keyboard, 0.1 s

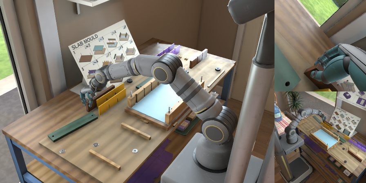R -231 827 1123, 1 100 0, -83 0 56, 10, tips 13 28 104, 18 51 105, 3 51 105. Base. Camera 879, 0 56 83, 100 1 0

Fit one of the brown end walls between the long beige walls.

> a6 s8 x10
